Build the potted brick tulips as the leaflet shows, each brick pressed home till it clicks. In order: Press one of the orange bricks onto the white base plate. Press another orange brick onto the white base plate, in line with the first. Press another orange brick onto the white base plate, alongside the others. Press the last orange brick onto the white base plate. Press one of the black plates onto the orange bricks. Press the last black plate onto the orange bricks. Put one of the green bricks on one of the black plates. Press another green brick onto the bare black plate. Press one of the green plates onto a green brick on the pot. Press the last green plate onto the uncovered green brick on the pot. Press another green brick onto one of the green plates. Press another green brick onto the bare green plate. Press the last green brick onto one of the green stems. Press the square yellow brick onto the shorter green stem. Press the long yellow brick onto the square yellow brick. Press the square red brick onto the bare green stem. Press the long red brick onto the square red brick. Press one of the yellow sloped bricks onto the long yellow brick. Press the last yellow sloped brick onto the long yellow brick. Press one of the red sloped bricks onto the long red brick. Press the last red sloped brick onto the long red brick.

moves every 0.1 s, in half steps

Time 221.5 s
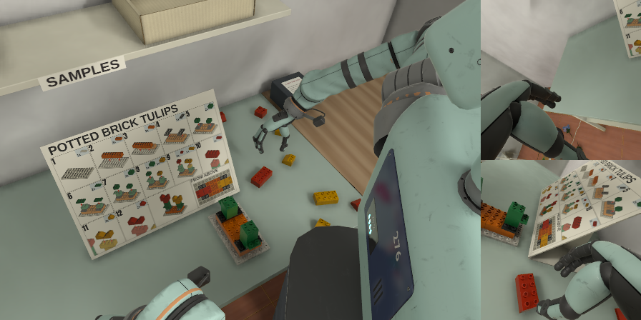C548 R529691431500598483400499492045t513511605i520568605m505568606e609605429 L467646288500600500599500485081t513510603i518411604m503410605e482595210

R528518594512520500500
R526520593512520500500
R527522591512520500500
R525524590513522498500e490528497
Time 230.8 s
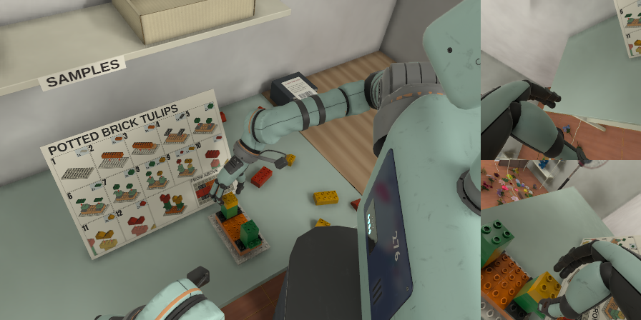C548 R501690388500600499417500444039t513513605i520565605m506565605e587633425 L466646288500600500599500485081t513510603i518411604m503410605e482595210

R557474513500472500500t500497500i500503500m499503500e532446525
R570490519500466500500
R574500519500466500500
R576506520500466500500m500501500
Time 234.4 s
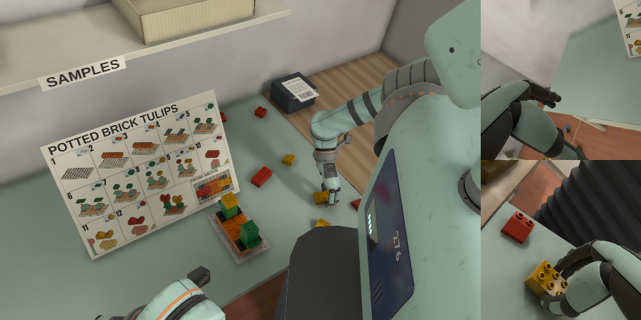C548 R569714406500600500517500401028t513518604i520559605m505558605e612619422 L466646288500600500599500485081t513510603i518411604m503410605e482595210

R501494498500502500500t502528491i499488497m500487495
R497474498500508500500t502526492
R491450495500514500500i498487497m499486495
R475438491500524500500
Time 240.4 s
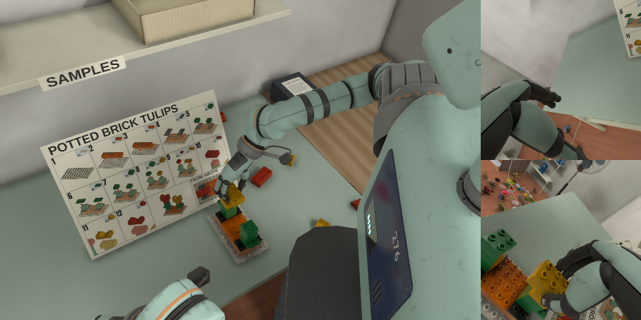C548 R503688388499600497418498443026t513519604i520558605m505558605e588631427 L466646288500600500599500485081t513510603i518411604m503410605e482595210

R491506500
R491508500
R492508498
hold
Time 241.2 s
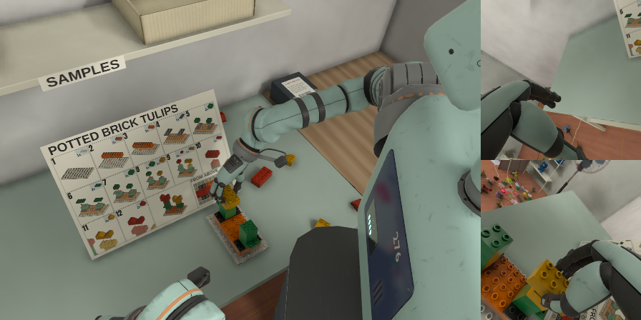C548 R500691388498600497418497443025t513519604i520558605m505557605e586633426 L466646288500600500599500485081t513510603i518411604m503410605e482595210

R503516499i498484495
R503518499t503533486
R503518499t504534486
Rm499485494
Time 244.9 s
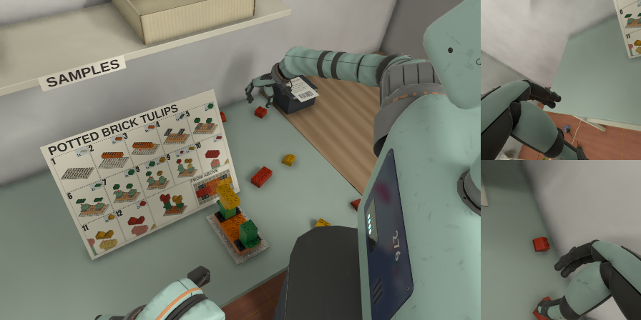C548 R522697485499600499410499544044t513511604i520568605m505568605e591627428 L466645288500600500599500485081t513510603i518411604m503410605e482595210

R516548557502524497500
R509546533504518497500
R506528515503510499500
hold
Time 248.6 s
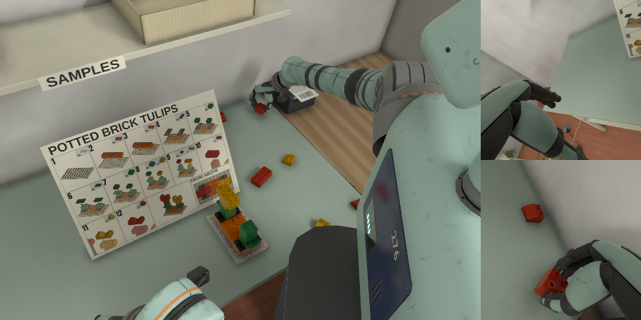C548 R525709494500600500414500551026t513520604i520559605m505558605e577635426 L466646288500600500599500485081t513510603i518411604m503410605e482595210

R501424466500482500500
R497422443499478502500
R495430424499476502500
R495440408499474502500
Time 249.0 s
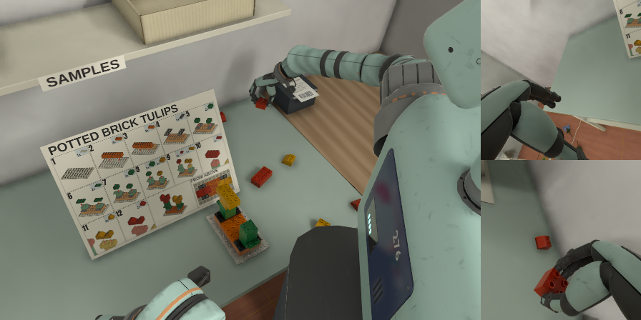C548 R524693480500600501407500536026t513520604i520559605m505558605e594626428 L467645288500600500599500485081t513510603i518411604m503410605e482595210

R494450400497474501500
R495460399497474501500
R494466396498474499500
R493472393498474499500
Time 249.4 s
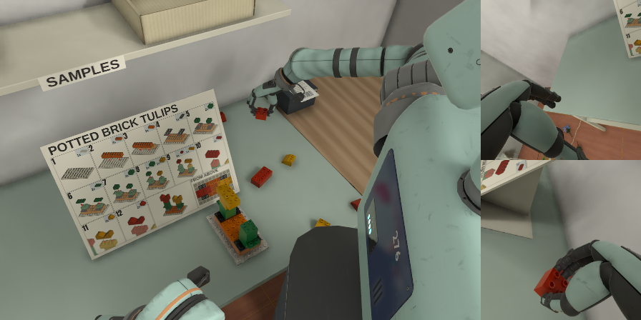C548 R522685458501600500401501517026t513520604i520559605m505558605e606617426 L466646288500600500599500485081t513510603i518411604m503410605e482595210

R493476393497474501500
R493478393497472501500
R493482393497472501500
R493486393498474499500
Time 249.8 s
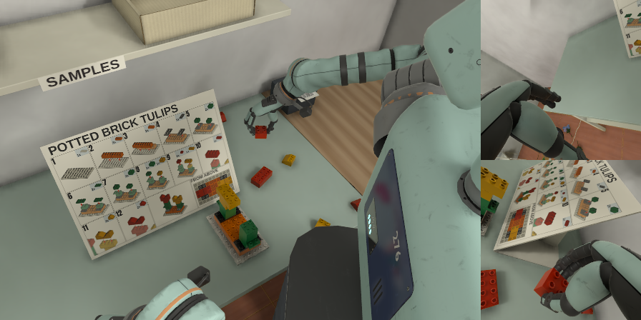C548 R521682434501600500400501496026t513520604i520559605m505558605e611613425 L466646288500600500599500485081t513510603i518411604m503410605e482595210

R492488392498474499500
R492490392499474502500
R494494391499474502500
R493496390498474499500e489528496
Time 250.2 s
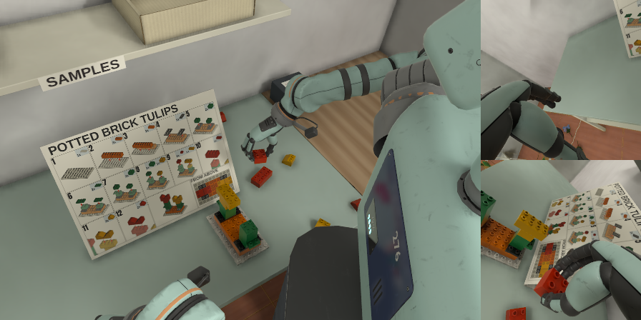C548 R519681410501600500403501477026t513520604i520559605m505558605e611615424 L466646288500600500599500485081t513510603i518411604m503410605e482595210

R492498392498474499500e480536495
R492498392498474499500e474540497
R492502392498474499500e469548494
R492506395500474500500e465554489
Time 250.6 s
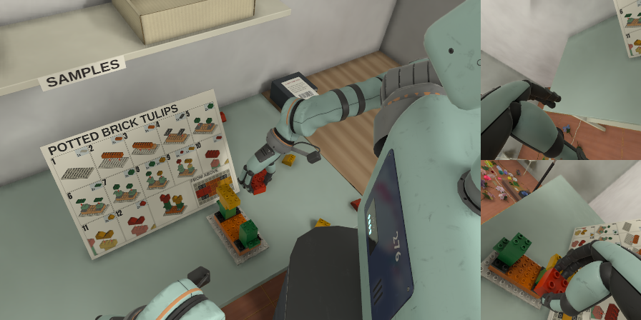C548 R517682387502600500409502459026t513520604i520559605m505558605e605625423 L466646288500600500599500485081t513510603i518411604m503410605e482595210

R493508398499474502500e461558483
R494512409497478501500e463556479
R494518428498482499500e468548480
R497514452500486500500e478532483
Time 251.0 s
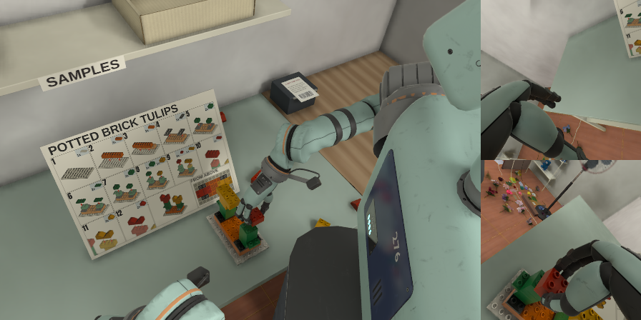C548 R516686369502600500417502445026t513520604i520559605m505558605e598637418 L466646288500600500599500485081t513510603i518411604m503410605e482595210

R500506479
hold
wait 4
R502498501
hold
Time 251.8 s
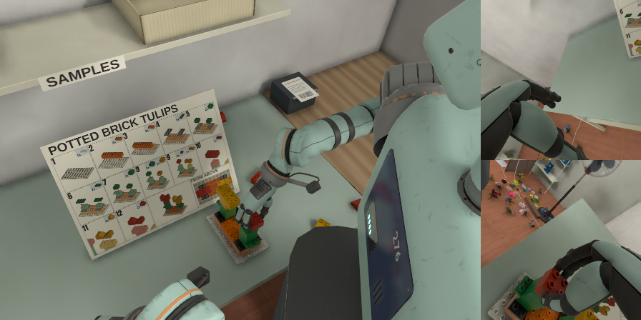C548 R516686368502600500417501444026t513520604i520559605m505558605e597639417 L466646288500600500599500485081t513510603i518411604m503410605e482595210

hold
hold
R496506500
R488512500500502500500
R488510500
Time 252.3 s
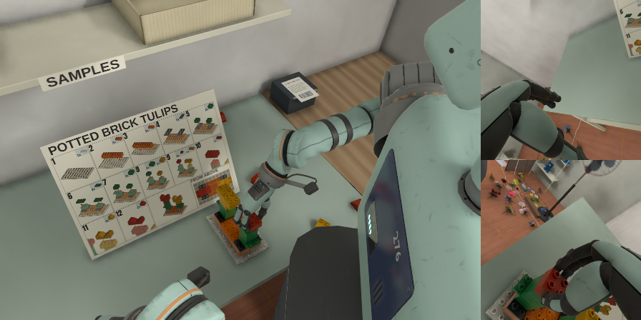C548 R514688368502600500417502444026t513520604i520559605m505558605e596640417 L466646288500600500599500485081t513510603i518411604m503410605e482595210

R491508500
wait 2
R503498499
hold
Rt503529488i497484495m499485494
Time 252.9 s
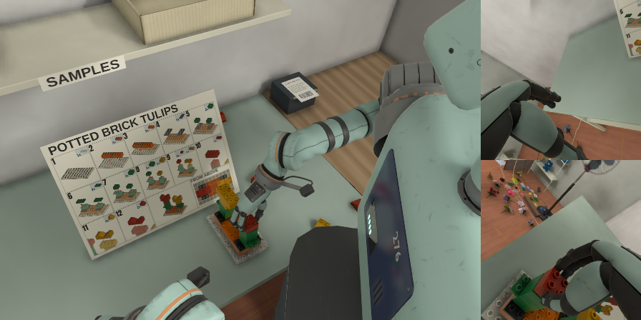C548 R513690368502600500417501444026t513520604i520559605m505558605e595641416 L466646288500600500599500485081t513510603i518411604m503410605e482595210

R503502499t504532487i497482495m499484494
R503508499t504533486i497482494
R503512499
R503518499
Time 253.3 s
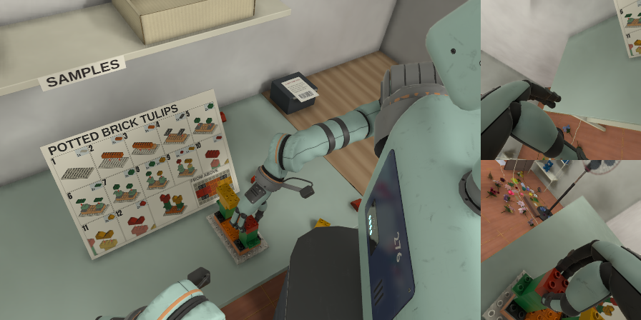C548 R513691368501600500417501444025t513520604i518558605m504558605e595641416 L467646288500600500599500485081t513510603i518411604m503410605e482595210

R502514501
R502512501
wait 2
R502502501t502518495i500491498m500492497
R502496501t500499500i500499500m500499500
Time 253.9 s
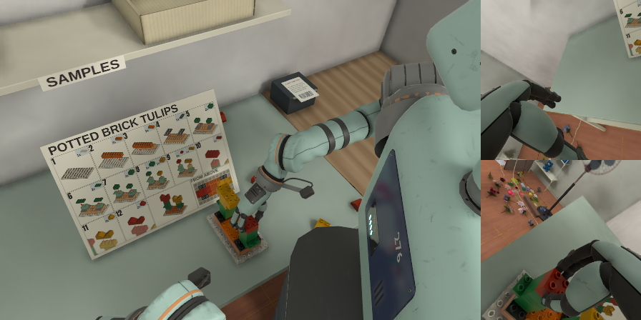C548 R513691368502600500417501444025t512520604i518558605m504558605e595641416 L467646288500600500599500485081t513510603i518411604m503410605e482595210

R502496501i500501500m500501500
Rt500499500i499501500m500501500
R503496499t500499500i500502500m500502500
Rt500498500i500503500m500503500
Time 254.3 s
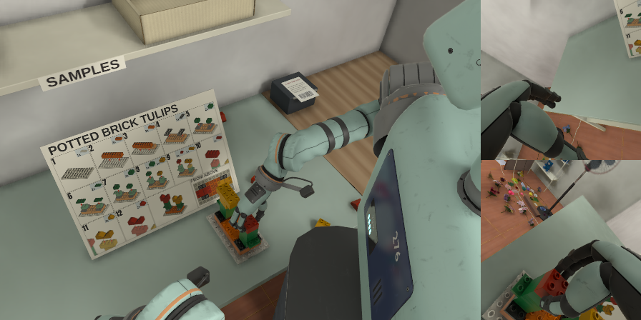C548 R513690368502600500417502444031t512517604i518560605m504560605e595641416 L466646288500600500599500485081t513510603i518411604m503410605e482595210

Rt500495500i501507500m500506500
Rt500496500i501505500m501505500
R503494499t500498500i501502500m501502500
R502472501500502500500
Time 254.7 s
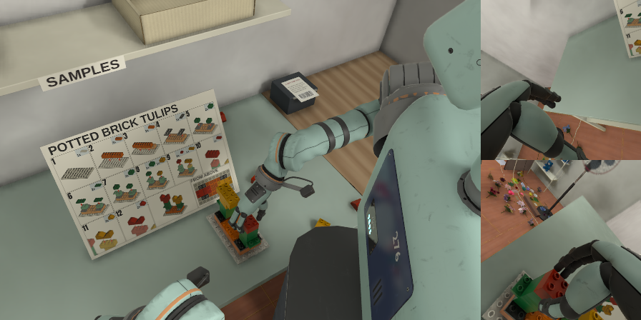C548 R513689368502600500417502445039t512513604i519565605m505565605e595641416 L466646288500600500599500485081t513510603i518411604m503410605e482595210

R503452504500504500500
R506450522498516499500
R511458543497530498500t501498500i501503500m500503500e534476505
R514476556494534499500t501497500m500504500
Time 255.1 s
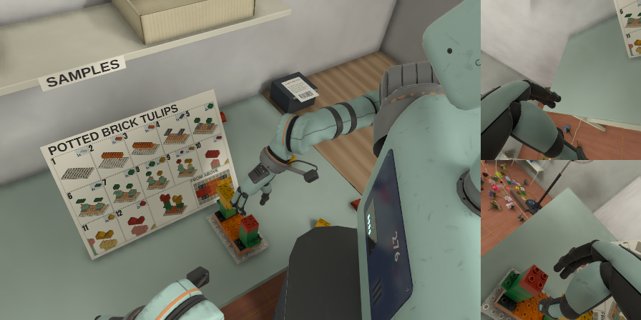C548 R515680375503600497409501458040t513513604i520566605m505566605e598636419 L466646288500600500599500485081t513510603i518411604m503410605e482595210

R516494566494536499500
R515504568496536500500
R515510568496536500500t500499500
R516516566496536500500
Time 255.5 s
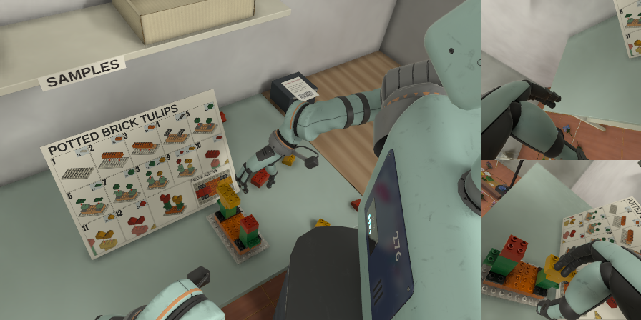C548 R518682390502600492401501485045t513511604i520568605m505568605e609630417 L466646288500600500599500485081t513510603i518411604m503410605e482595210

R516520566496536500500e537502470
R515522563497534501500
R516524562497534501500
R516528562496536500500
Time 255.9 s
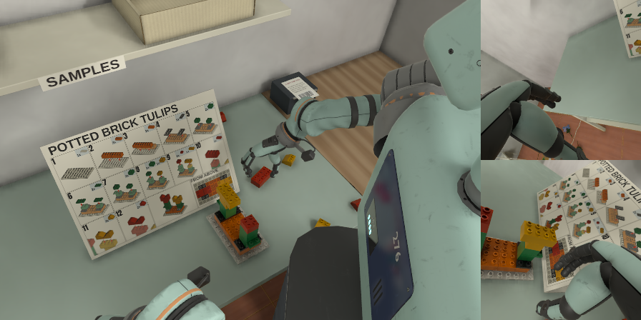C548 R521687405499599487401501512045t513510604i520568605m505568605e616631411 L466646288500600500599500485081t513510603i518411604m503410605e482595210

R514530561496536500500
R512532560496536503500
R513536555496536503500
R513542551496534503500
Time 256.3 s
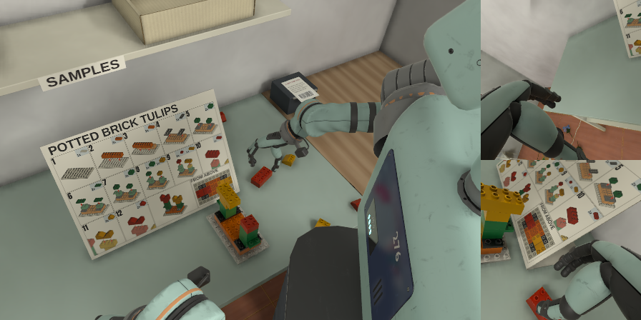C548 R523696418494599484408501539045t513510604i520568605m505568605e618635405 L466646288500600500599500485081t513510603i518411604m503410605e482595210

R511546545498534503500
R510548535498534503500
R508546523497530501500
R501528510500516500500
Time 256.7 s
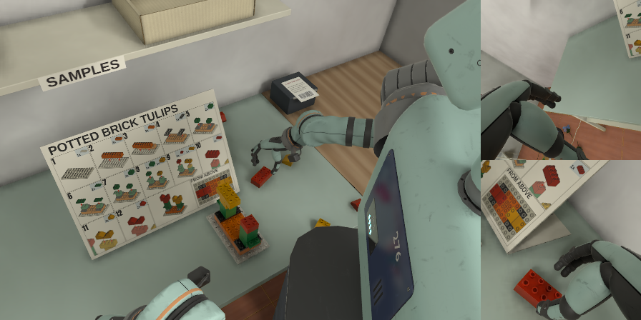C548 R525706425489598483419501559045t513510604i520568605m505568605e616643396 L466646288500600500599500485081t513510603i518411604m503410605e482595210

R500506500502504501500
hold
hold
R499508497500504500500
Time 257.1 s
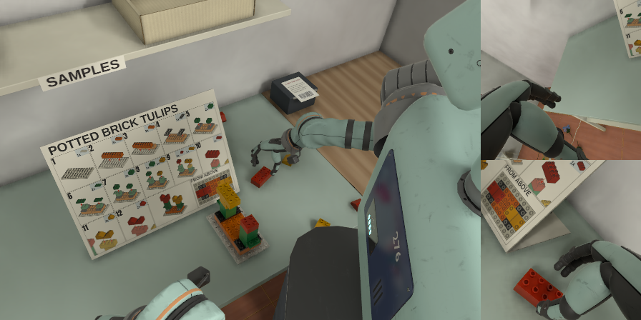C548 R525707425488598484419500559045t513510604i520568605m505568605e616644395 L466646288500600500599500485081t513510603i518411604m503410605e482595210

R497518496500506500500
R497524494
R497526494t500503500i500497500m500497500
R500522496t500505500i500495500m500495500
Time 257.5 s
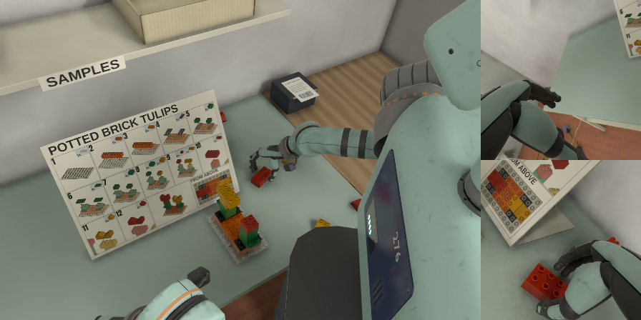C548 R524713424488598484421500561043t513511604i520567605m505567605e614648392 L466646288500600500599500485081t513510603i518411604m503410605e482595210

R499514497t500505500
R499504497t500505500i500495500m500495500
Rt500504500i500495500m500495500
Rt500504500i500495500m500495500
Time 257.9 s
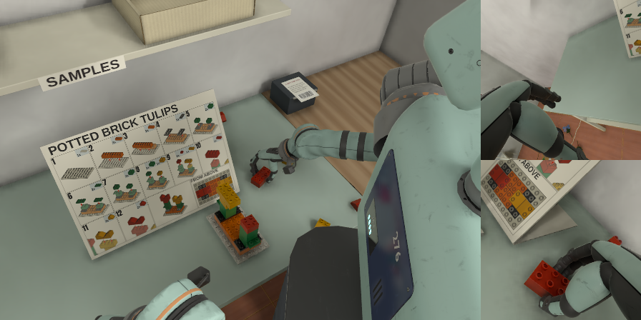C548 R524715424488598484421500561031t513517605i520560605m505561605e613648392 L466646288500600500599500485081t513510603i518411604m503410605e482595210

Rt500504500i500495500m500495500
Rt500499500i500495500m500495500
Rt500505499i499498499m500498499
Rt501516496i499494498m500495498
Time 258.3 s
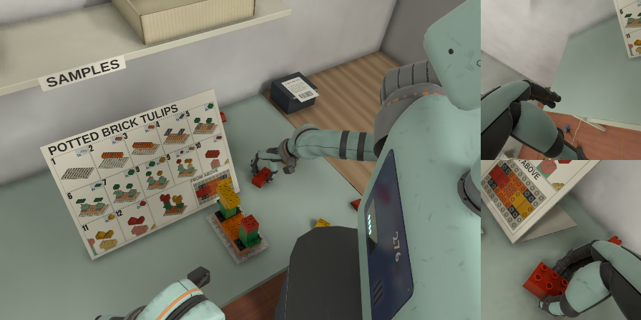C548 R524715424488598484421500561029t513516605i520557605m505558605e613648392 L466646288500600500599500485081t513510603i518411604m503410605e482595210

Rt502527492i498491497m500491496
R500494500t502527491i498488497m499489496
R500474500500496500500t502527491i498487496m499487495
R501452498500488500500i499486496
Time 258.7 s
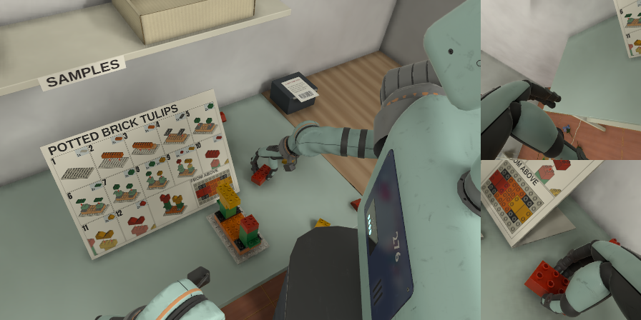C548 R524711424488598484420500559026t513520604i519558605m505558605e614647393 L466646288500600500599500485081t513510603i518411604m503410605e482595210

R500438491500478500500e520460541
R498432483500470500500
R495434472500466500500
R492438461497464501500
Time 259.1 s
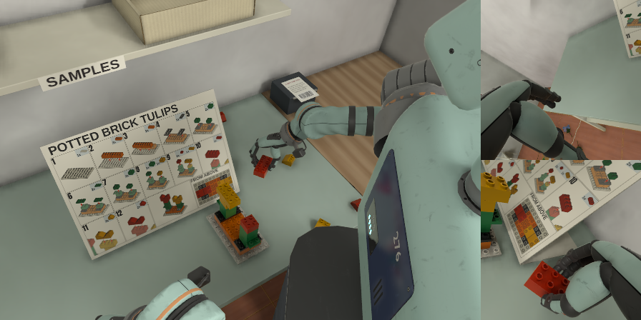C548 R523697419492598482408500539026t513519604i521558605m505558605e618637403 L467646288500600500599500485081t513510603i518411604m503410605e482595210

R492444452497464501500
R491450447498466499500
R491456442498466499500
R490460440497464501500
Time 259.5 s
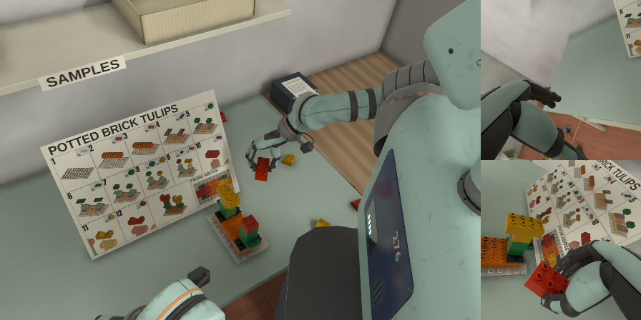C548 R521687407498598480401501513026t513519604i521558605m505558605e617627414 L466646288500600500599500485081t513510603i518411604m503410605e482595210

R490466437497466501500
R487470433500466500500e475492525
R488474431500464500500e468498524
R488476431498464499500
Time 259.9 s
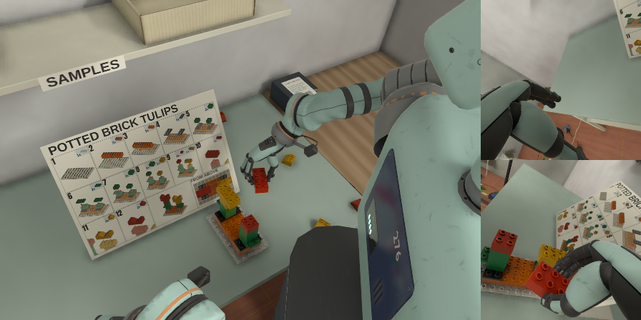C548 R519681392504598480401501486026t513519604i521558605m505558605e611624420 L466646288500600500599500485081t513510603i518411604m503410605e482595210

R487480429498466499500
R487486429498466499500
R489492430498466499500
R488496431497466501500
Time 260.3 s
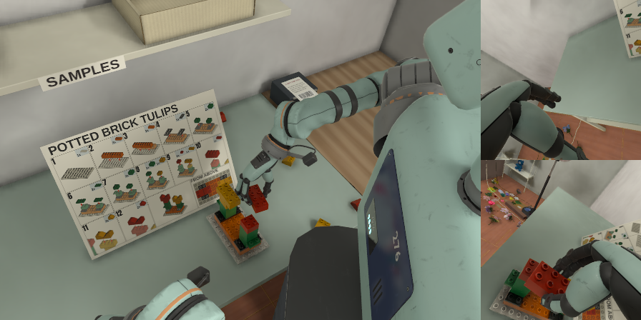C548 R516679377510598481408502461026t513519604i521558605m505558605e600626425 L466646288500600500599500485081t513510603i518411604m503410605e482595210

R489506439497468501500e449532501
R491514451500474500500
R495510472500484500500
hold
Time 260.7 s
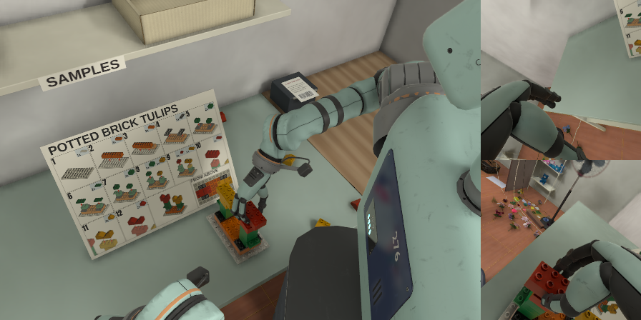C548 R514682368513598483416501446026t513519604i521558605m505558605e591632425 L466646288500600500599500485081t513510603i518411604m503410605e482595210

hold
Rt504526491
hold
R498506499498500503500
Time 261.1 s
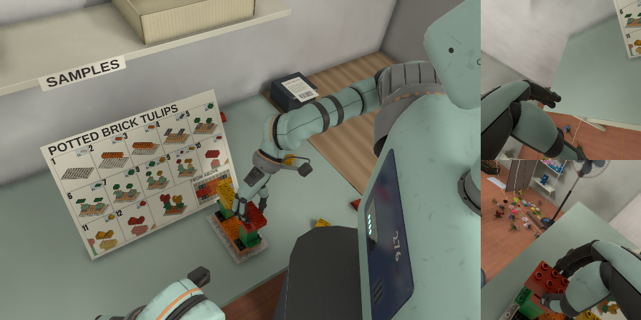C548 R514682369512598482416501446026t513519604i521558605m505558605e591632425 L466646288500600500599500485081t513510603i518411604m503410605e482595210

R497514498495500504500
R497514498
R497508498
R497502498
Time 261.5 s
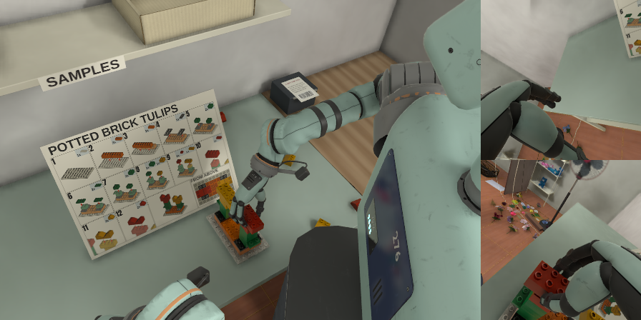C548 R513685368511597480416499446026t514519604i521558605m505558605e591634424 L466646288500600500599500485081t513510603i518411604m503410605e482595210

hold
hold
R503492499500498500500
R503486499500494500500
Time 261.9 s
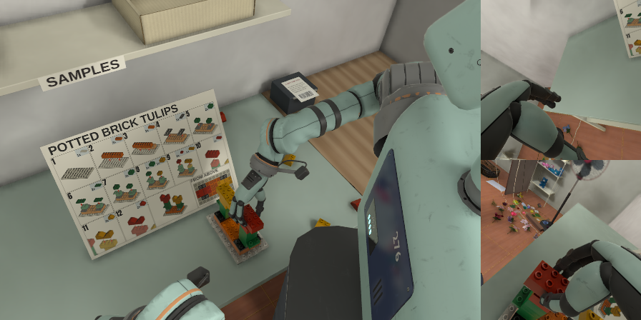C548 R513684368511597481416499445026t514519604i521558605m505558605e591633424 L466646288500600500599500485081t513510603i518411604m503410605e482595210

R500492500
R501500498
R503504499
R503504499t501526491
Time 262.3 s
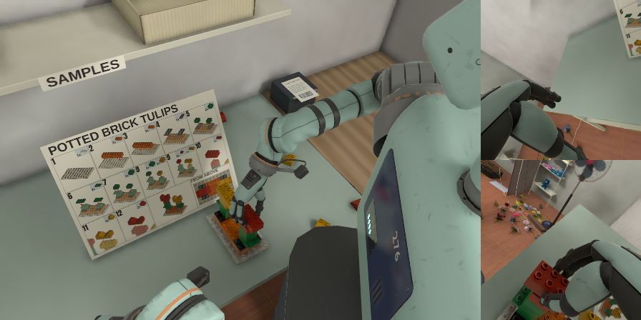C548 R513685369512597481417499444026t514519604i521558605m505558605e590633424 L466646288500600500599500485081t513510603i518411604m503410605e482595210

hold
hold
R499492497
R499486497
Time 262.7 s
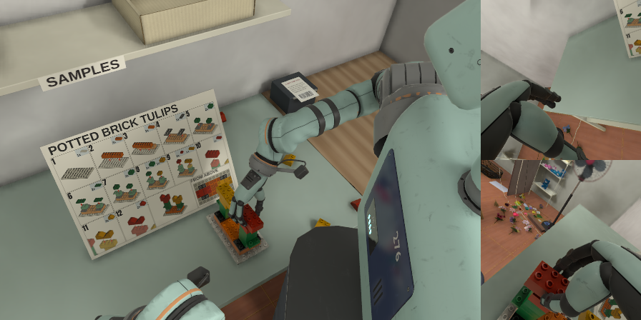C548 R513685368511597481417499444026t513519604i521558605m505558605e590633424 L466646288500600500599500485081t513510603i518411604m503410605e482595210

R501492498
R504502497
R504504497
R501504498
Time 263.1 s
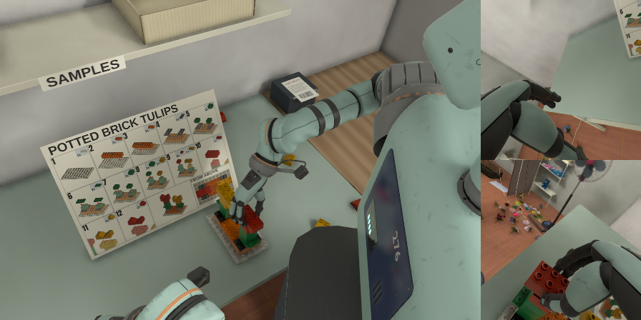C548 R513685368511597481417499444026t513519604i521558605m505558605e590633424 L466646288500600500599500485081t513510603i518411604m503410605e482595210

hold
hold
R502492501
R502486501502502501500
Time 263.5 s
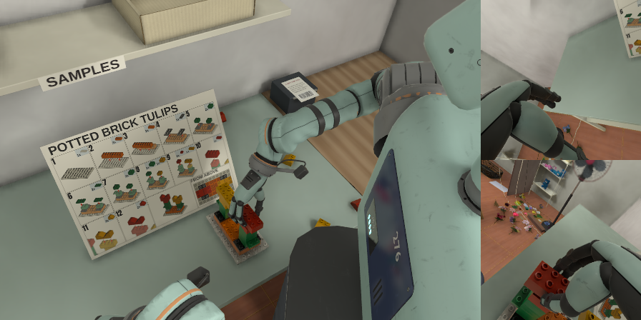C548 R512684368511598481417499444026t513519604i521558605m505558605e590633425 L466646288500600500599500485081t513510603i518411604m503410605e482595210

R502492501
R503502499
R501504498
R501504498
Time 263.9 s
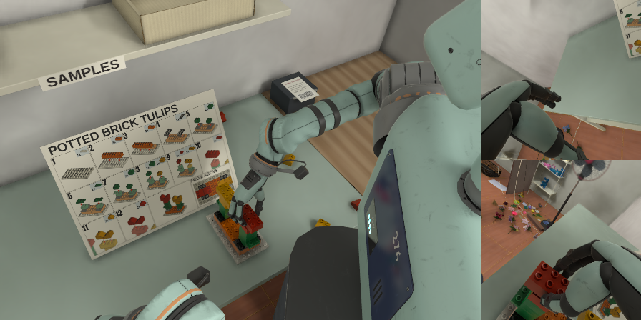C548 R512685369511598481417499445026t513519604i521558605m505558605e590633424 L466646288500600500599500485081t513510603i518411604m503410605e482595210

hold
hold
R503502499t502530489i497485496m500486495
R503508499t502532487i497483495m500485494
R503514499t502533487
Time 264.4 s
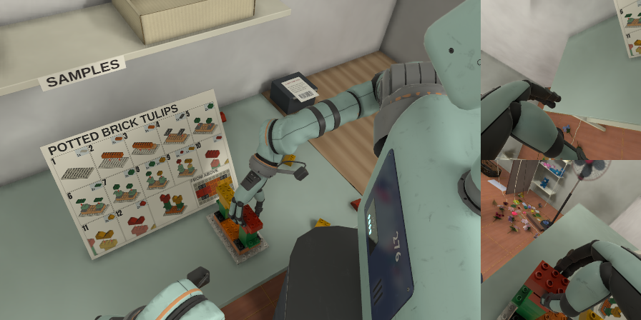C548 R512686368511598481417499445025t513520604i520558605m506558605e590634424 L466646288500600500599500485081t513510603i518411604m503410605e482595210

R503518499
R503516499500500500500i498483494
R503514499t503533486
hold
hold
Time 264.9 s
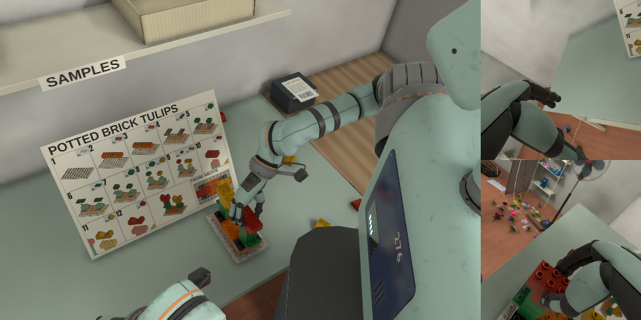C548 R512687368510598481416498445025t514519604i519557605m506557604e590634424 L467646288500600500599500485081t513510603i518411604m503410605e482595210

R503504499t501518495i499492498m499492498e504508493
R503496499t500500501i500500501m500500501
R503496499t500499500i500501500m500501500
Rt500499500i500501500
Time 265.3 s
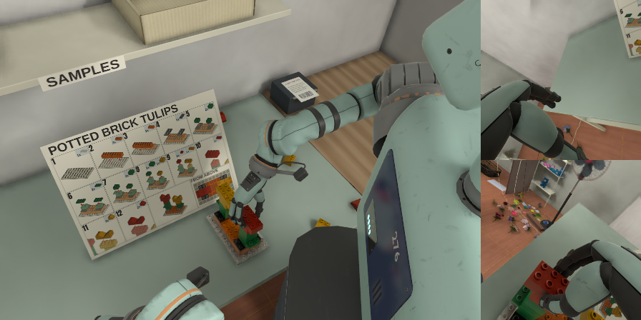C548 R512686369511598481417499445029t514517605i519559605m506559605e591634423 L466646288500600500599500485081t513510603i518411604m503410605e482595210

Rt500499499i500502499m500502499
Rt500498500i500502500m500502500
Rt500495500i500506500m500506500
Rt499496500i500505500
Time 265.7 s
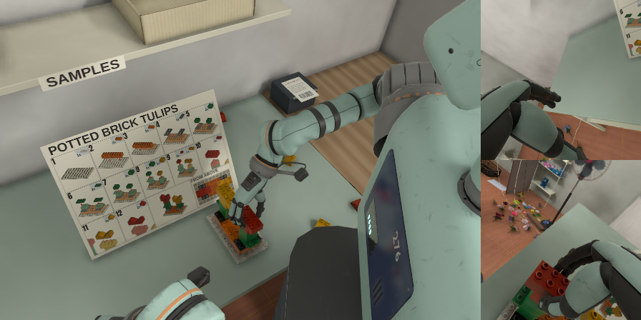C548 R513686369511598481417499445036t513514604i520563605m506563605e591634423 L466646288500600500599500485081t513510603i518411604m503410605e482595210

R501492498t499498500i500503500m499503500
R501474498
R503452504500502500500t500501500
R503436520498512499500
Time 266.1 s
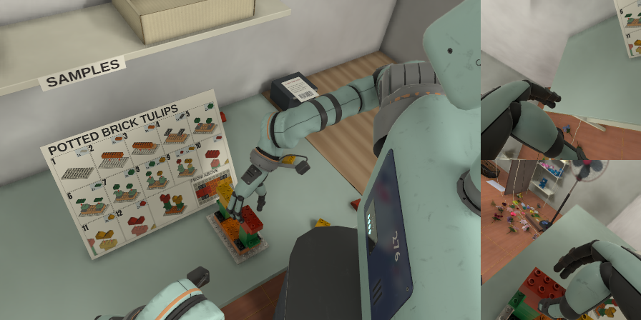C548 R513679370511598481415499447039t513513604i520565605m505565605e590631426 L466646288500600500599500485081t513510603i518411604m503410605e482595210

R504430539497522498500t500497500i500503500m500503500e521448523
R506440563497526498500e538438519
R510452581497528498500e548432513
R515464591497530498500e555436504
